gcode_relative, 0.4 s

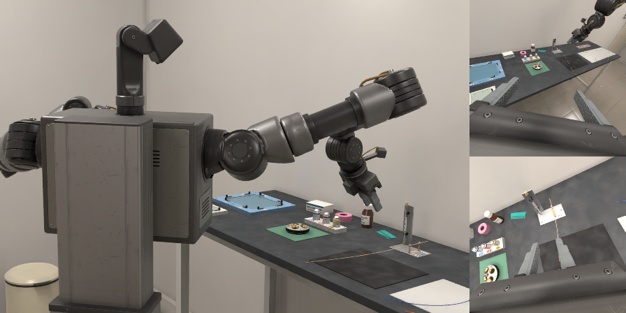R 440 -561 1009, 46 -40 -79, -76 -63 -13, 33. L 504 43 1119, 16 -90 -40, -99 -14 -9, 110. Camera -1435 -510 1477, 97 17 -18, 18 -98 2

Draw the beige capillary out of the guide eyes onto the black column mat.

T1 G91 G1 X4.3 Y-6.2 Z-51.9 A1.9 B8.8 C-5.9 S33.1
T2 G91 G1 X0.0 Y-0.1 Z0.0
